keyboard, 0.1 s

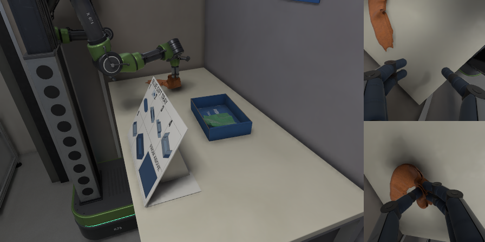R -58 505 1310, -3 95 31, 7 31 -95, 0, tips 0 -11 146, 12 5 147, -12 5 148. L -403 512 1369, 34 93 15, -59 34 -74, 66, tips 0 42 146, 12 -41 146, -12 -41 147. Base. Camera 625, -2 53 85, 100 4 0

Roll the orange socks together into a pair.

R> s1
